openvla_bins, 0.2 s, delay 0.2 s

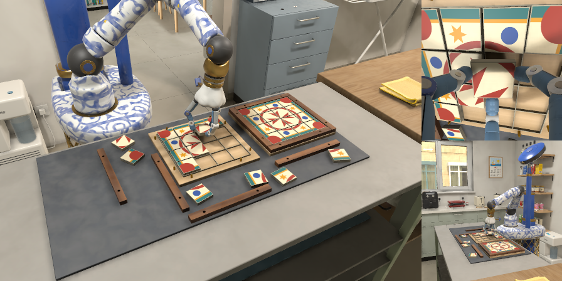R -20 -38 1063, -17 83 53, 98 17 5, 49, tips 0 -35 147, 32 20 147, -21 13 146. Base. Camera 680, 1 -79 -61

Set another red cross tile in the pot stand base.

128 128 129 128 128 128 60 128 128 128 128 128 128 128 128 128 128 128 128
